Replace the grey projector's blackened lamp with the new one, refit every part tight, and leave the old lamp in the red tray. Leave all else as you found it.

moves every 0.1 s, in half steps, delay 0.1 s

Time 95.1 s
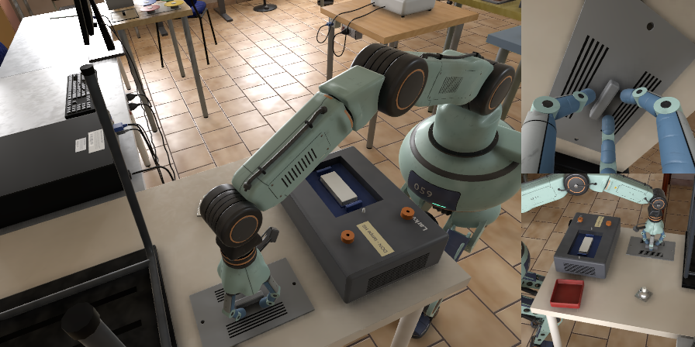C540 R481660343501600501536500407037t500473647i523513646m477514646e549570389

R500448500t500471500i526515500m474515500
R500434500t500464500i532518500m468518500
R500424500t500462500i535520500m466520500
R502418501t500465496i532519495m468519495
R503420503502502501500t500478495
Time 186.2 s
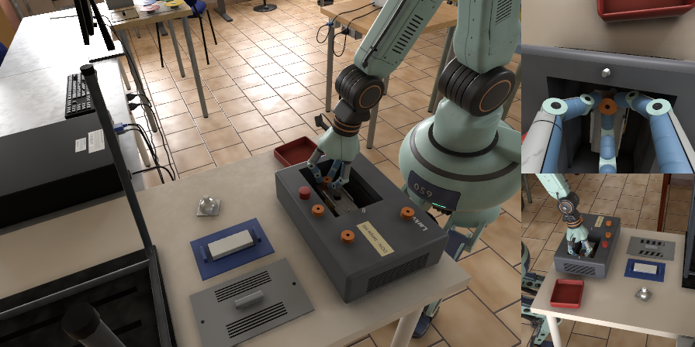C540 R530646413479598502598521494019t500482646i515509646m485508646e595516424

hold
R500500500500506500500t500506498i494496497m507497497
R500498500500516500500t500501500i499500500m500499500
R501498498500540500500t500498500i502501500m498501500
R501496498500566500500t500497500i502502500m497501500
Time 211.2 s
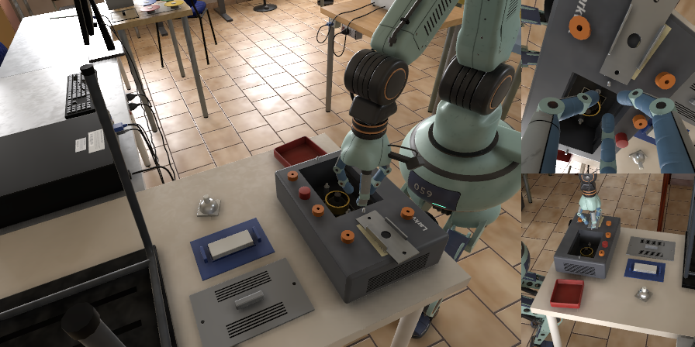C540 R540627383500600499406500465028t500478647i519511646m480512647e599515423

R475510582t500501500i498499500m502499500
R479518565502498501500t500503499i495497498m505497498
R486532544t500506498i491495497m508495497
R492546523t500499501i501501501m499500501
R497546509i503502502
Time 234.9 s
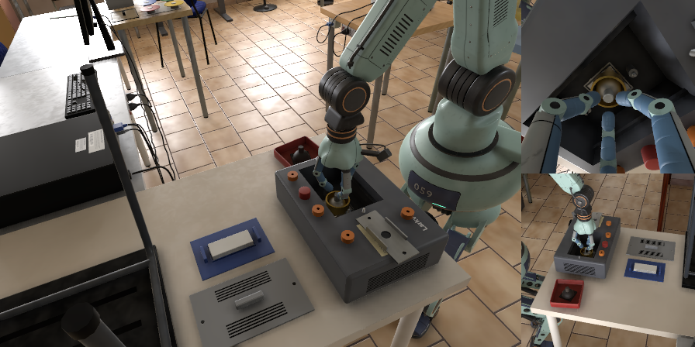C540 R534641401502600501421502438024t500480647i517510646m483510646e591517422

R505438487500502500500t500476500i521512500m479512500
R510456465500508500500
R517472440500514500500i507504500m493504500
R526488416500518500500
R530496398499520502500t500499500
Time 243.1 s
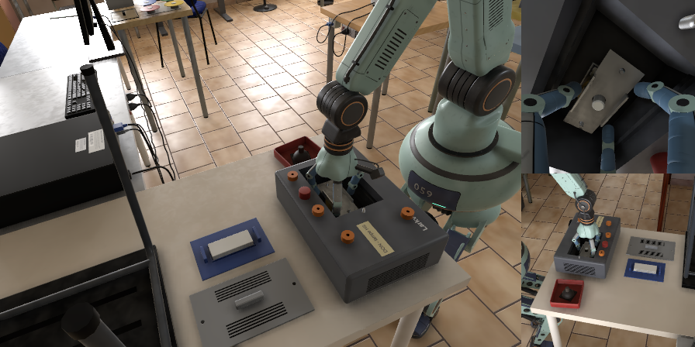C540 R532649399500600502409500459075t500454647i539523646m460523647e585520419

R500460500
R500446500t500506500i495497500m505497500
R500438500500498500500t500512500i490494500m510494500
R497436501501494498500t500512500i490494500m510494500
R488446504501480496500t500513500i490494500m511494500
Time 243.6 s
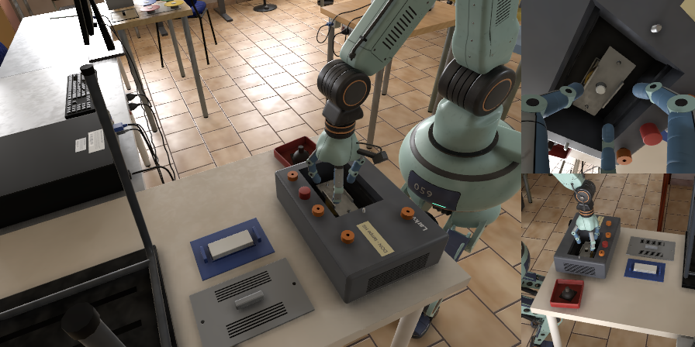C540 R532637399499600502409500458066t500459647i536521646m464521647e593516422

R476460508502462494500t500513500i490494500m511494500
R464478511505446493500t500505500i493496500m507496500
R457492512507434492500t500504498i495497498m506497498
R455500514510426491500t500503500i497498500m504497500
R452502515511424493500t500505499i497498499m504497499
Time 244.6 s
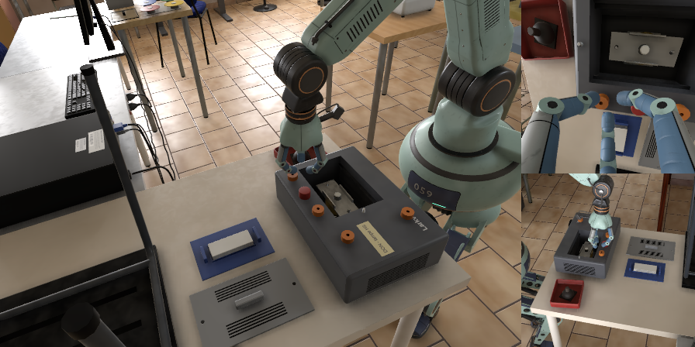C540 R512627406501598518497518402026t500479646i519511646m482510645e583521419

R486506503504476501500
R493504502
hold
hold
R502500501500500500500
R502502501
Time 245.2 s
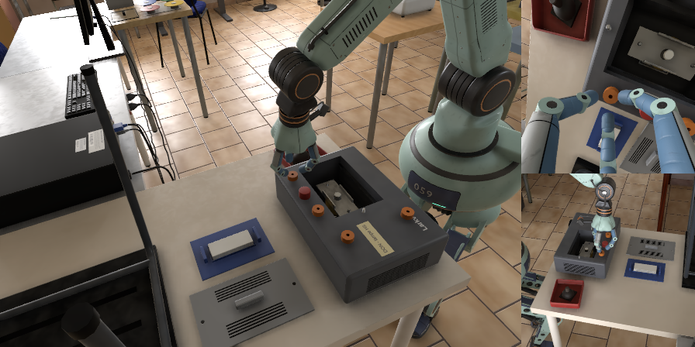C540 R508628407496598521518521404030t500477647i520512647m480511646e581522419

R500510500
R500518500
R500522500
R500524500
R500522500
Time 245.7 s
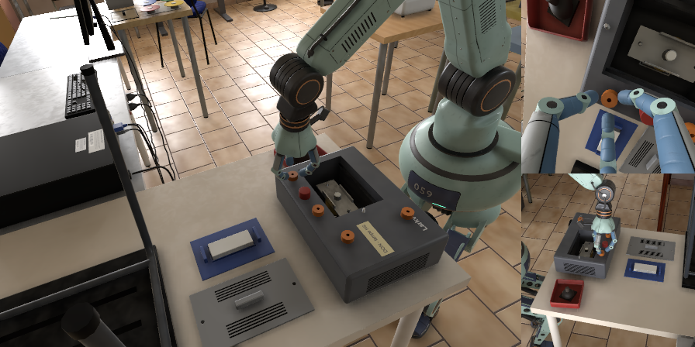C540 R508632407496598521518521404030t500477647i520512647m480511646e580523418

R500516500
R501510503
hold
R500500500
Rt500505500i496497500m504498500
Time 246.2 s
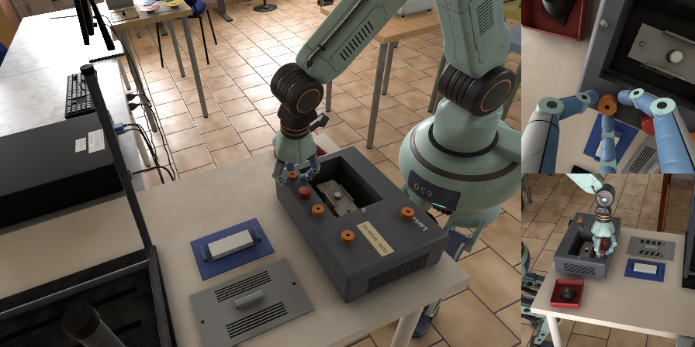C540 R509636408497598521518521404030t500477647i520512647m480511646e578524418

hold
Rt500505500i495497500
Rt500505500i495497500m504497500
Rt500501499i498499499m501499499
Rt500505497i494496496m507496496
Rt500509495i489493493m512493493
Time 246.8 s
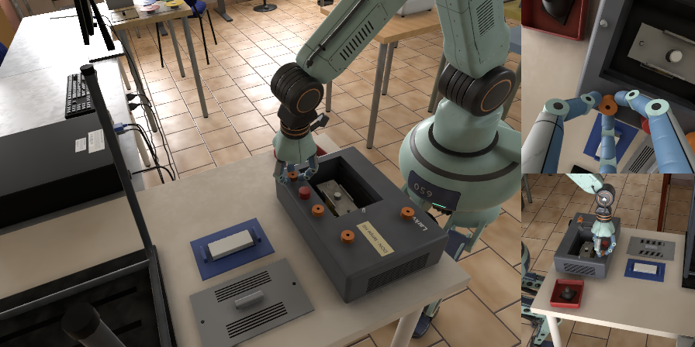C540 R509635408496598521518521404021t500482647i516509648m483510647e578524418

Rt500511495i486492492m514492492
Ri487493493m513492493
hold
hold
R500490500
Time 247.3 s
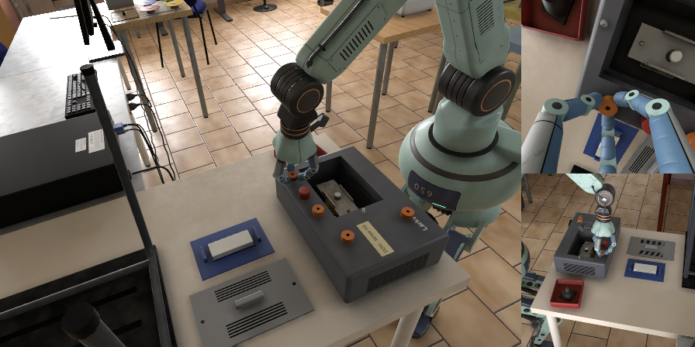C540 R509636408496598521518521404018t500483646i515508646m484509646e578524418

R500476500
R504462501500494500500
R510456501500482500500
R527468508500454500500
R545486512500426500500
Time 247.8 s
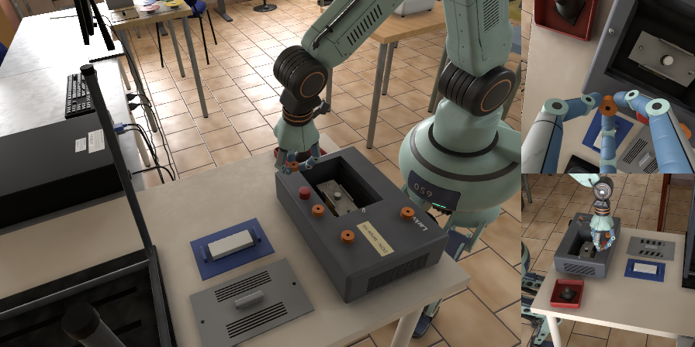C540 R510627408494598520529521407018t500483646i515508646m484509646e583521419

R555496513500412500500
R557500514500408500500i487494494
R554502515500406500500
R552506516501408498500
R544528514503424499500
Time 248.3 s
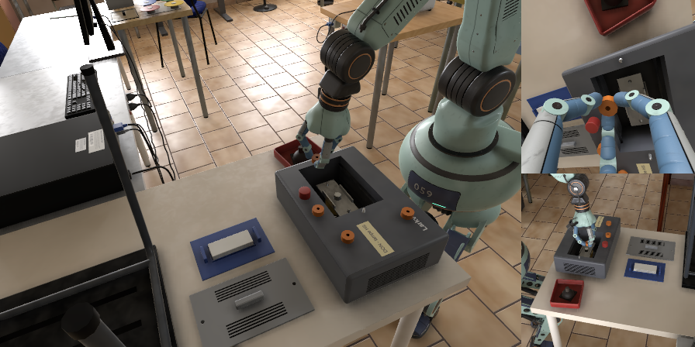C540 R524627411481598509589521460018t500483646i515508646m484509646e601514426

R533550510502442501500
R518564504500466500500
R506566502
R500552500
R500532500
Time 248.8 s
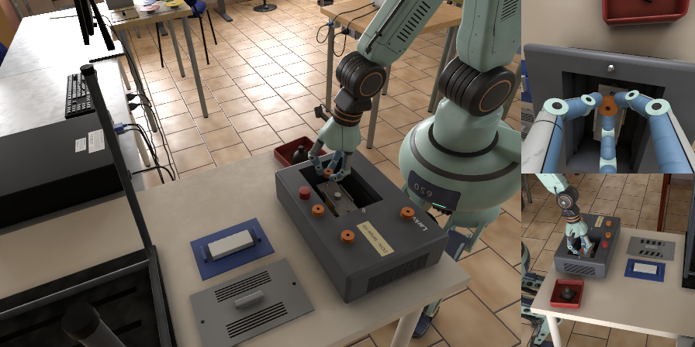C540 R530640413479598502598521495018t500483646i515508646m484509646e600514426

R500514500
hold
hold
R500504500
R498508499
R498510499i487495493m514492493
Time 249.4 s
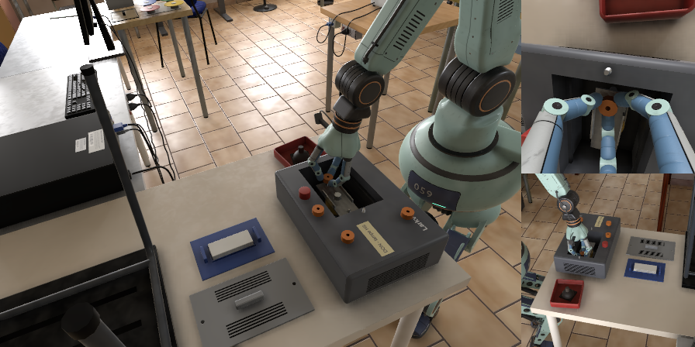C540 R530645413479598502598521494018t500483646i515508646m484509646e596515425

R500510500
R500506500500508500500
R500502500500520500500
R501502498500546500500
R501502496500574500500
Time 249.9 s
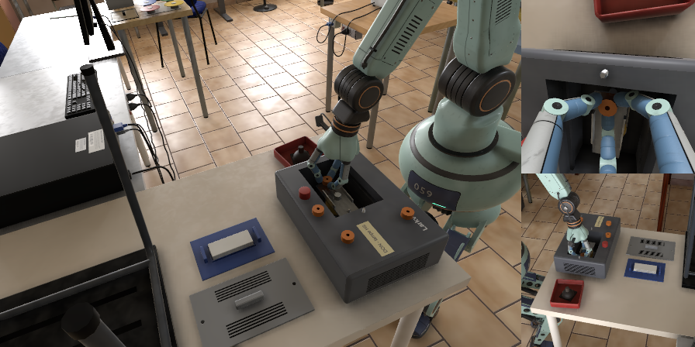C540 R530646413480598503597521490018t500483646i515508646m484509646e594516424

R499502496500596500500
R499502496500612500500i486496494m512493494
R498500495500616500500
R497500497500618500500
R497502497500616500500
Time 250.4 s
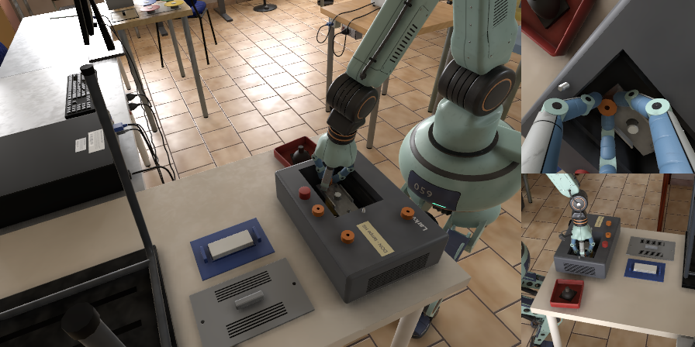C540 R530646413490598518550521416019t500482646i515508646m485508646e589518421

R496500499500616500500
R496500499500612500500
R496500499500600500500
R496498501500580500500
R496496501500558500500
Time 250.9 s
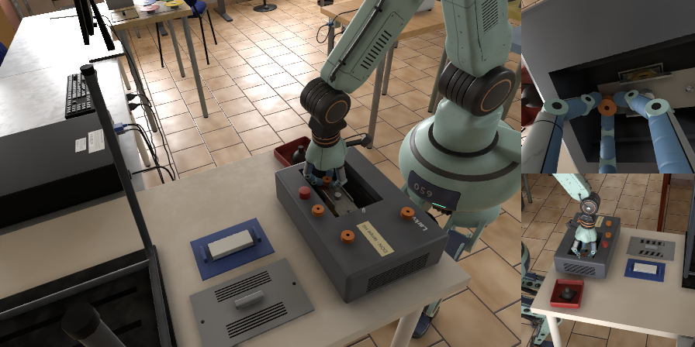C540 R530646413510598519452521415018t500482646i515508646m484508646e581522419

R498498499500530500500
R498498499500510500500
hold
hold
R498498499500492500500t500506498i493498497m507496497
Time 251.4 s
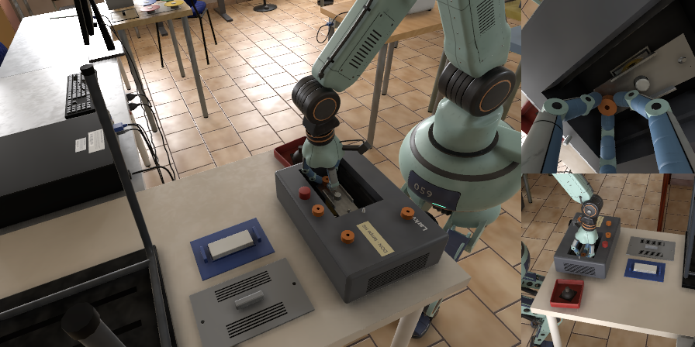C540 R530646413515598515430521432019t500482646i515508646m484509646e579523419

R498498499500482500500t500499500i499500500m501500500
R499496497500458500500t500498500i502501500m498501500
R501496498500432500500t500496500i503502500m497502500
R503494499500408500500t500498499
R504492499500392500500i502501500m498502500
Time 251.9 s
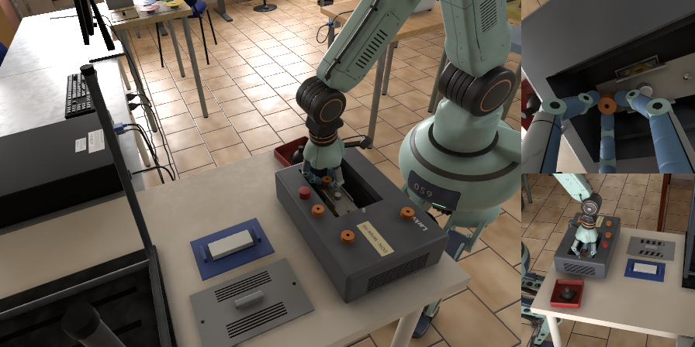C540 R530646413510598519454521414023t500479647i517509646m483509646e581522419

R506494502500386500500i502501500m499501500
R506496502500384500500t500499500i502501500m499501500
R504500501500384500500
R504502501500384500500i501501500
R503504503500390500500
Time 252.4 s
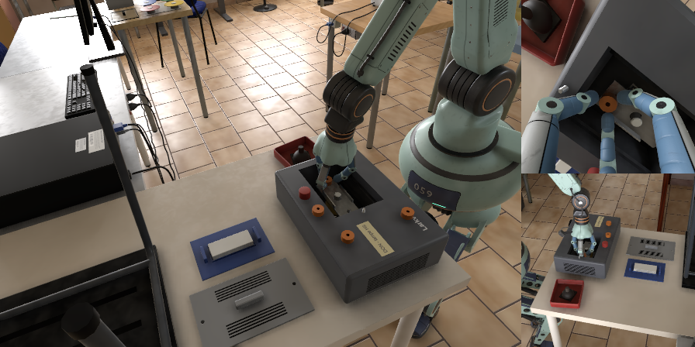C540 R530645413489598518554521418029t500477646i519511646m481511646e591517421

R501506504500398500500t500503500i497499500m502499500
R501506503502416501500t500504500i496498500m504498500
R499504502501438503500t500504500i496498500
R499502502500462500500t500504500i496498500m504498500
Rt500499500i499500500m504498500
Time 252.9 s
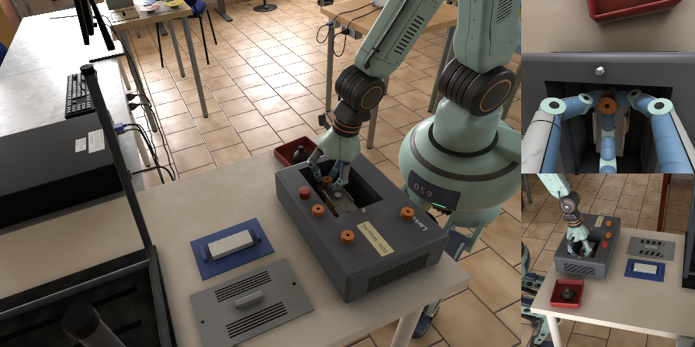C540 R530646413479598503597521488023t500480646i517510647m483510646e595516424

R500500500500502500500t500501499i498498499m502499499
R501500498500514500500t500505497i493495496m507496496
R501500498500540500500t500508497i490494495m509495495
R499500497500570500500
R499500497500594500500
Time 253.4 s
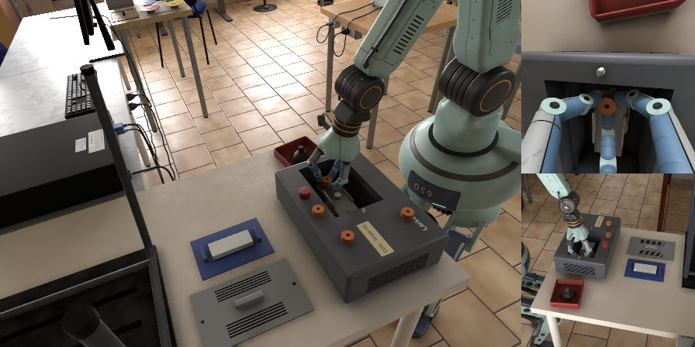C540 R530646413480598505596521480020t500481646i516508646m485509646e595516424

R497500497500610500500t500508497i489495495m509494496
R497500497500616500500t500509496i488495494m510493494
R496500499500616500500t500510496i487494494m511492494
R496500499500618500500i487494493
R496500499500616500500
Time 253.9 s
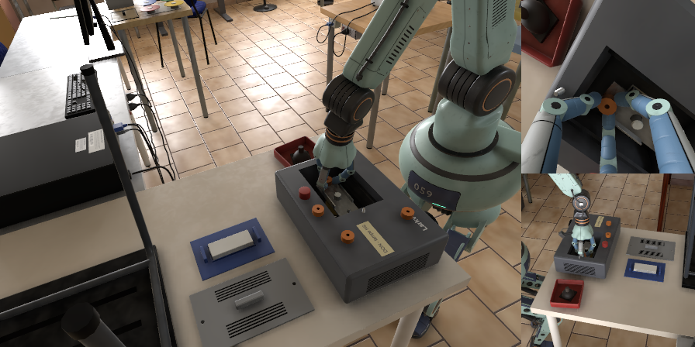C540 R530646413493598520534521408019t500482646i515509646m486509646e588519420

R496500501500610500500m510491494
R496500501500604500500
R497500501500584500500
R497498501500560500500t500509496i490494495m509493495
Rt500504498i496497498m504497498
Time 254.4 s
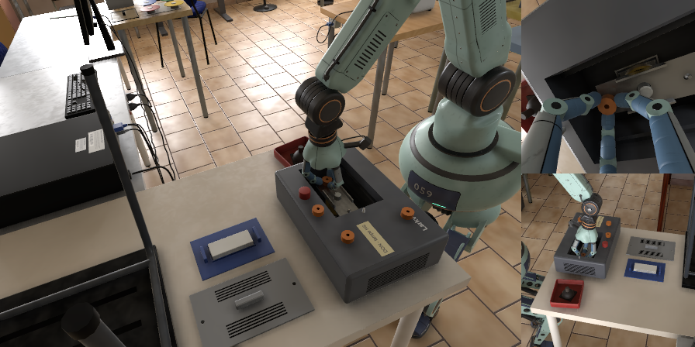C540 R530646413513598517442521421019t500482646i514509646m485509646e580522419

R500500500500500500500t500499500i501500500m499500500
R503498499499468502500t500497500i502501500m497501500
R503496499499438502500t500497500i503502500m497502500
R504494499500412500500i502501500
R504494499502394501500m499501500
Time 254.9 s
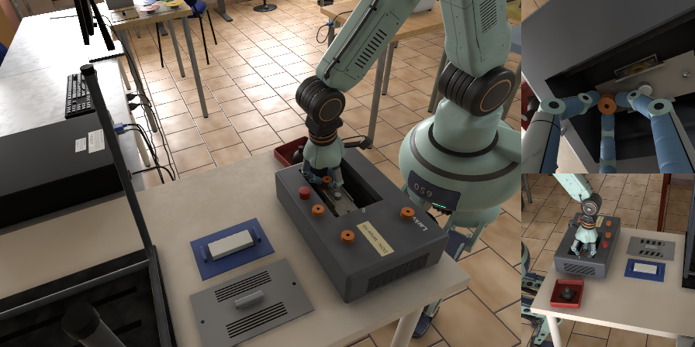C540 R530646413510598518451521415024t500479646i516510646m483510646e581522419

R504494501502386501500i502500500m499501500
R504496501500386500500t500499500m499501500
R504500501500386500500
R504502501500384500500i501501501m499501501
R503502503500388500500i501501501
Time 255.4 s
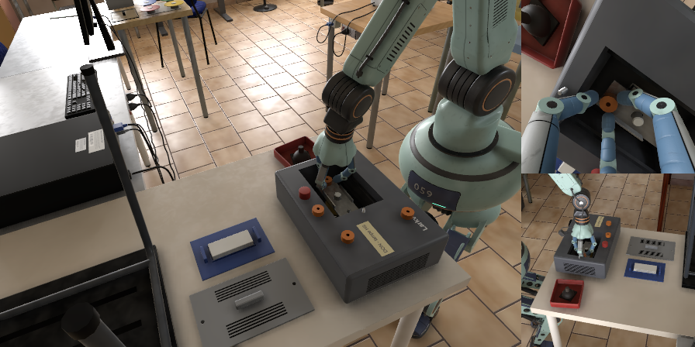C540 R530645413489598518550521416028t500477646i519511646m481511646e590518421

R503506503500396500500t500501500i500500501m500500501
R501506503500412500500t500505500i496497500m504497500
R499504504502432501500
R499502502502458501500t500505500i495497500m505497500
R500502500500482500500t500499500i495497500m502499500
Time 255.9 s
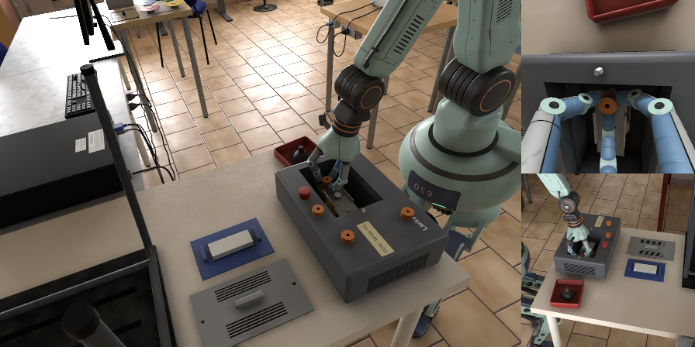C540 R530646413480598504597521487023t500480647i517510647m483510647e595516424

R500500500500500500500t500502499i498499499m503499499
R500500500500512500500t500506497i493496496m507496496
R499502497500536500500t500509496i491494494m511494494
R499500497500564500500
R499500497500590500500i491495495
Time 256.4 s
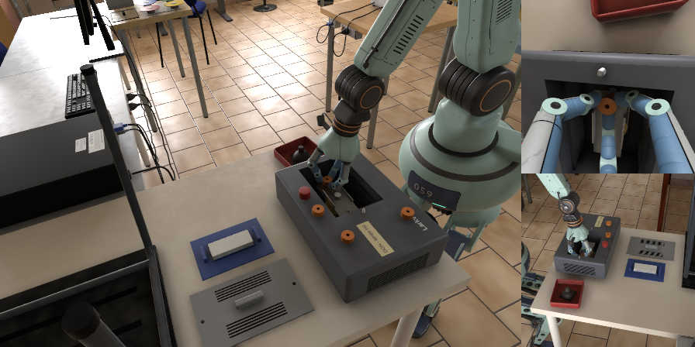C540 R530646413480598505596521482020t500481646i515508646m485509646e594516424

R499500497500608500500t500508497i490495495m509493495
R497500497500614500500t500509496i489495494m510492494
R496500499500616500500t500510496i488494494m511491494
R496498499500618500500t500511495i487493493m512491493
R496500499500618500500
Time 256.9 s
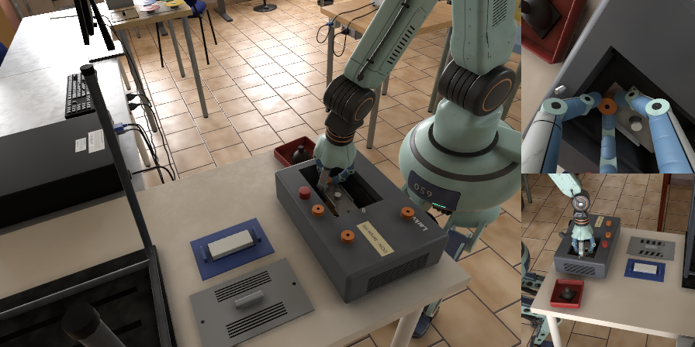C540 R530646413492598520538521410019t500482646i515508646m485509646e588519420

R496500501499610502500m512491493
R496498501499604502500
R497498501500590500500
R497498501500568500500
R498498499500540500500
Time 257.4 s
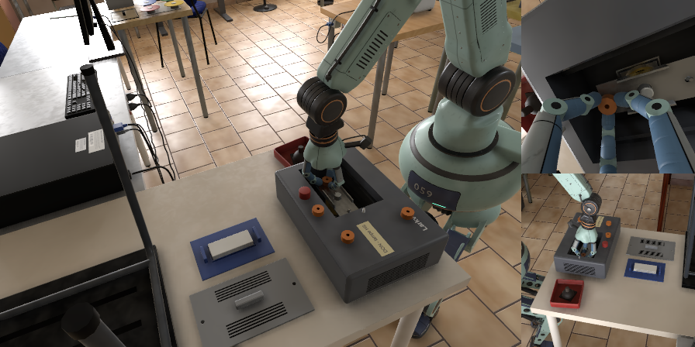C540 R530646413512598518444521420019t500482646i515508646m485509646e580522419

R500498500
R500498500500502500500
hold
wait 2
Rm511490493
hold
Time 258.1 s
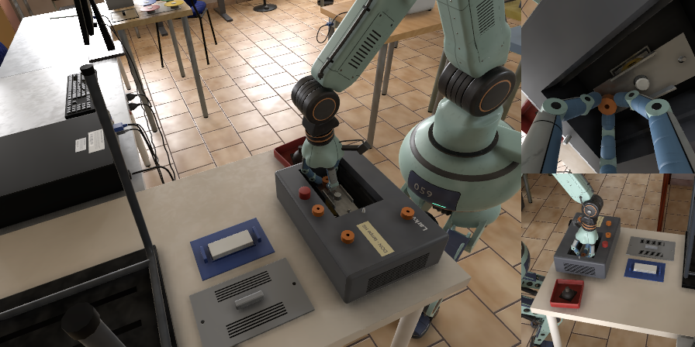C540 R530646413515598515430521431019t500482646i515508646m485509646e579523419

R500496500
hold
hold
R500496500500494500500t500508497i491494496m508493496
R500496500500482500500t500502499i497498499m502498499
R501496498500460500500t500499500i501501500m499501500
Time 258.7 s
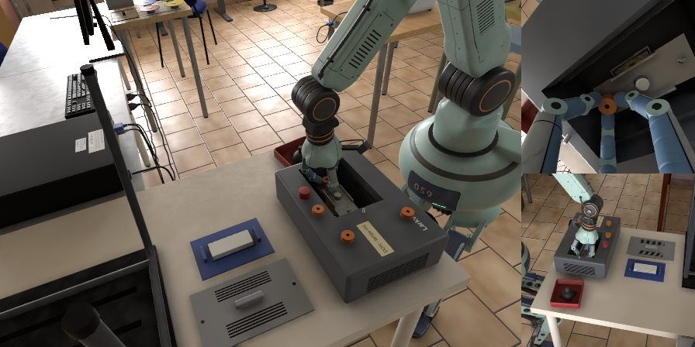C540 R530646413515598515432521430019t500482646i515509646m484509646e580523419

R503494499500434500500t500497500i503501500m497502500
R504492499500408500500t500497500
R504492499500392500500
R504496501500388500500t500499500i502501500
R504498501500386500500i502501500m499501500
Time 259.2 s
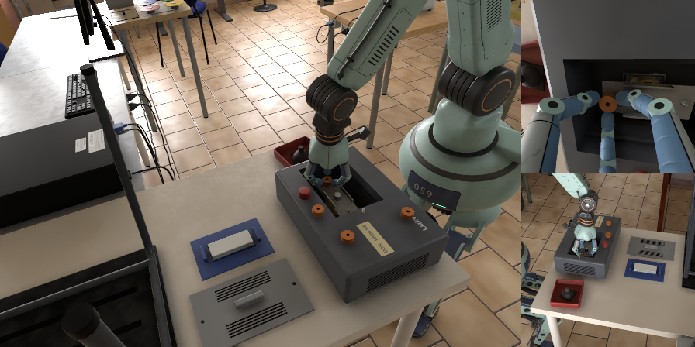C540 R530645413502598521493521402026t500478647i517510647m482510646e585520420

R504498501502384501500t500499500i502501500m499501500
R504500501502384501500
R503504503500390500500
R501508504500396500500t500504500i497498500m503498500
R501508503500414500500t500505500i496498500m504498500
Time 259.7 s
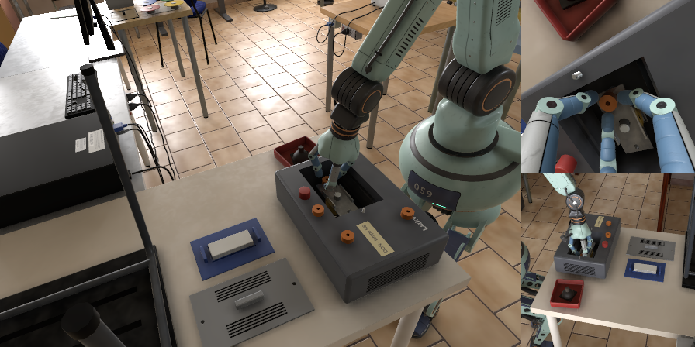C540 R530645413483598512583521448029t500477647i519511647m480511647e594516423

R501504503500436500500t500505500i496498500m504498500
R499502502500464500500t500501500i496497500m504498500
R500500500500486500500i496497500m501500500
R500500500500502500500t500502499i498499499m503499499
R500500500500516500500t500507497i493496496m508496496
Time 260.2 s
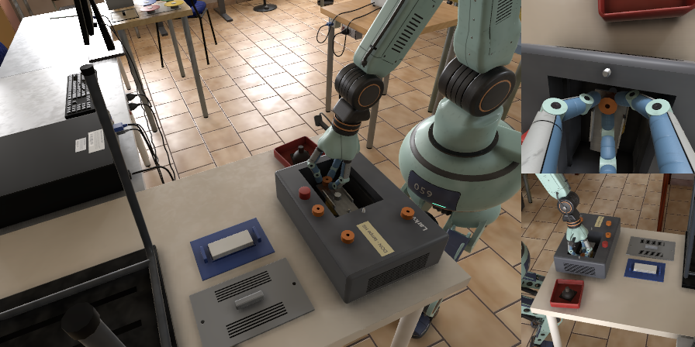C540 R530646413479598502598521494022t500480647i516509647m483509647e595515424

R501502498500542500500t500510496i490495494m511494494
R499500497500570500500
R499500497500594500500t500508497
R499500497500608500500t500509497i489495495m510493495
R497500497500614500500t500510496i488494494m512492494
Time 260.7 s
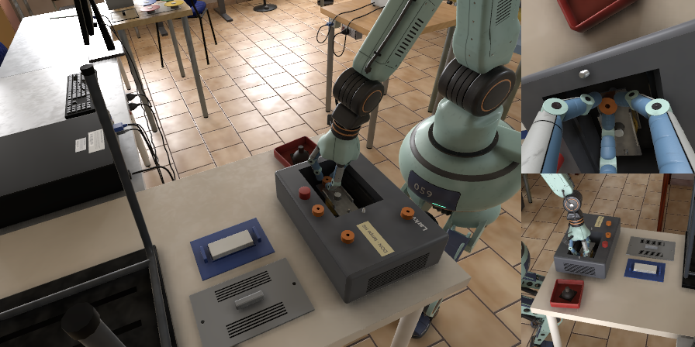C540 R530646413483598512583521448019t500482646i515508646m484509646e593516423

R497500497500618500500t500511495i487493493m513492493
R496500499500616500500
R496500499500616500500
R496500499500610500500i486493493
R496500501500604500500
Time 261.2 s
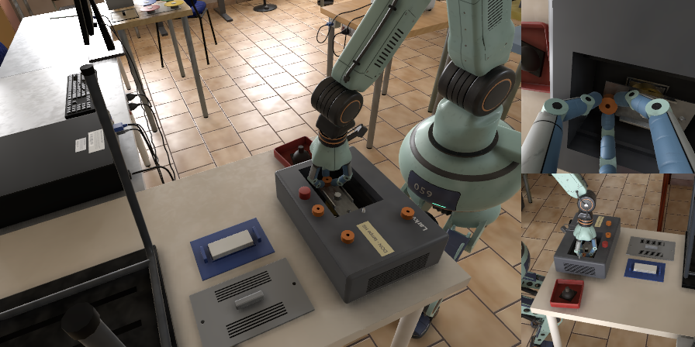C540 R530646413502598522492522403019t500482646i515508646m485509646e584520419

R497498501500584500500
R498498499499560502500t500509496i488494494m511494495
R498500499499530502500t500504499i495497498m505497498
R500500500500500500500t500499500i501500500m499500500
R501498498500466500500t500497500i502502500m498501500
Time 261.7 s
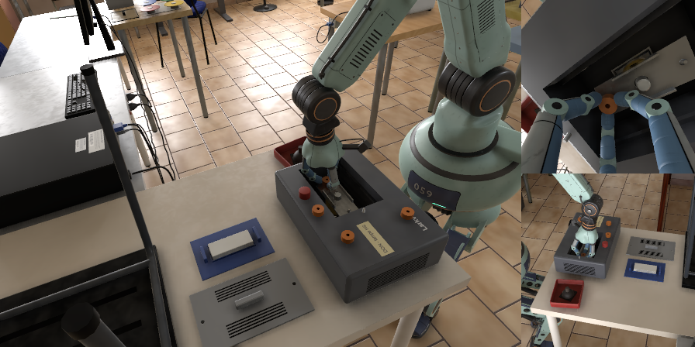C540 R530646413514598516432521430019t500482647i515508646m485509646e580523419

R503496499500438500500t500496500i503502500m497502500
R504494499500414500500
R504492499500394500500t500498500
R504494499500386500500i502501500m499501500
R504496499500384500500m499501500
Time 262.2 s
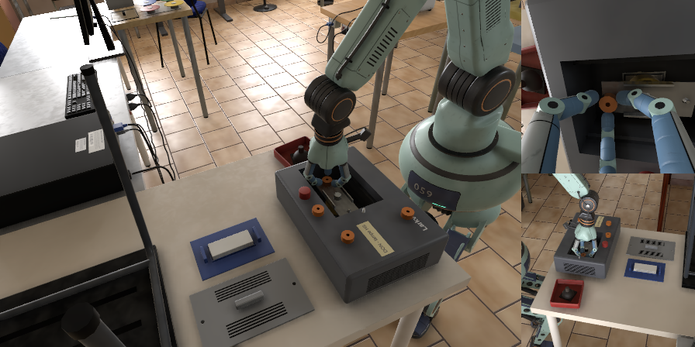C540 R530645413503598521488521403027t500477647i518510647m481510647e585520419

R504498501500384500500
R503502503500384500500
R503504503500390500500
R503506503500394500500t500502500i499500500m501500500
R501506504500410500500t500506500i496498500m504498500
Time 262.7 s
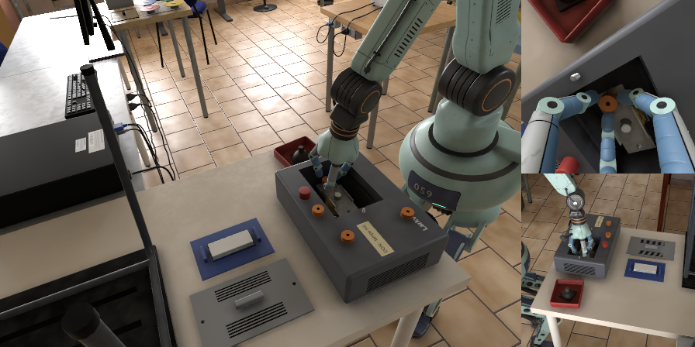C540 R530645413483598512581521445029t500477647i520511647m480511647e594516423

R499504504502434501500
R499504502502458501500t500506500i496497500m504497500
R500502500500482500500t500500499i495497500m504497500
R503500499498500499500m501500500
R503500499500512500500t500506498i496498498m505498498
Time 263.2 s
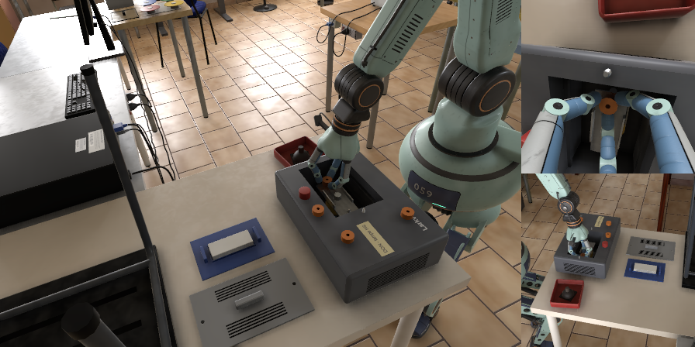C540 R530646413479598502598521494021t500481648i516509647m483509647e595516424

R501502498500534500500t500511496i491496495m509496495
R499502497500564500500t500512496m510495495
R499500497500590500500i489496494m509494495
R499500496500606500500t500511495i488495493m510492494
R499500497500616500500t500512495i486494493m511491494
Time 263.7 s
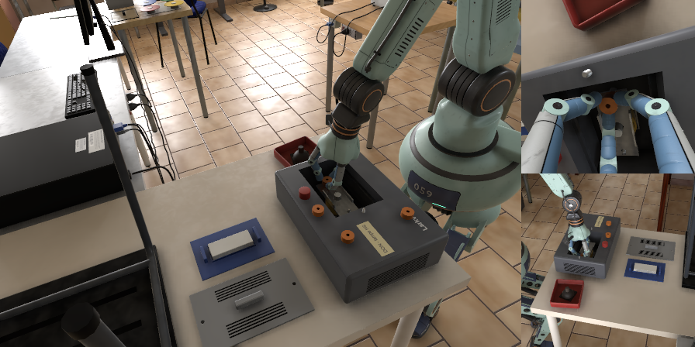C540 R530646413481598509589521460019t500482647i516508647m485509646e593516423

R497500497500618500500t500513494i486494493m512491493
R497500497500616500500
R496500499500614500500
R496500499500612500500
R496500499500606500500
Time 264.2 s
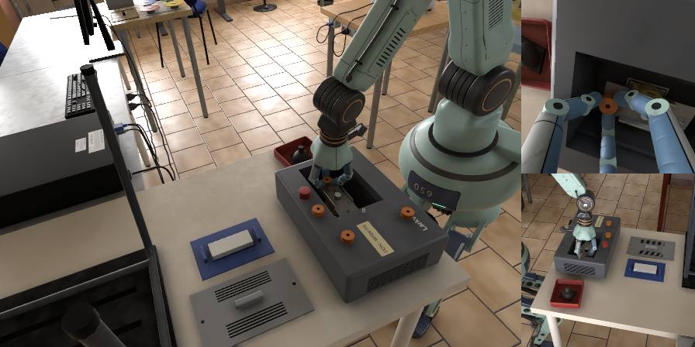C540 R530646413498598522506522403019t500482647i515508646m485509646e585520419

R496500499500590500500
R496500501498566499500
R498500499498540499500
hold
R498500499499502502500
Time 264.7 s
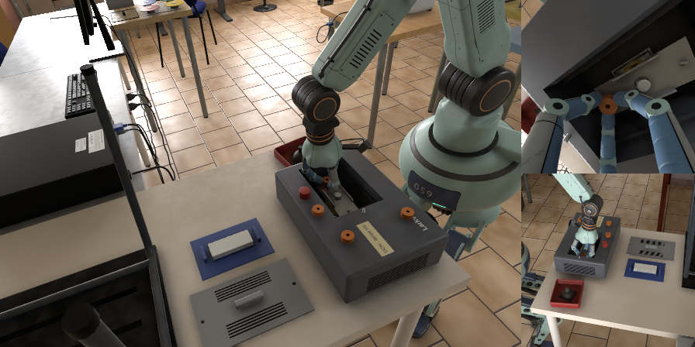C540 R530646413515598515431522431019t500482647i515508646m485509646e579523419

hold
Rt500512495i487495494m511491494
R498500499500494500500t500506498i494498497m506495497
R499500497500488500500t500499500i501500500m500501500
R501498498500468500500t500498500i502501500m498501500
